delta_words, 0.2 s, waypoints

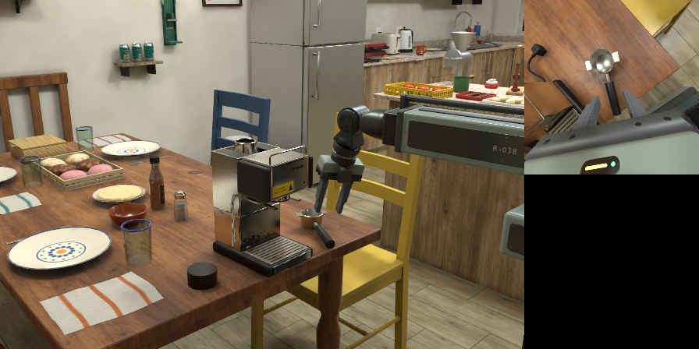R 173 519 1329, -20 96 18, 96 15 23, 50. Camera 613, 0 31 95, 100 1 0

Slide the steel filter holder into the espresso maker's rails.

R down 23 tipaway 0
